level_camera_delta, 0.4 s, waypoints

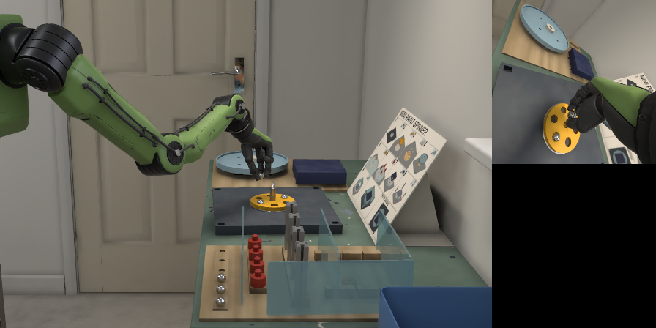R 44 517 1776, 20 97 -13, 56 0 83, 13, tips 15 33 124, 24 61 126, 6 61 126, -11 42 57. Base. Camera 627, 0 27 96, 100 -1 0

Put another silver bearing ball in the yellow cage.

R500529504500497500487t501508498i499496499m500496499r500500500 B500500500
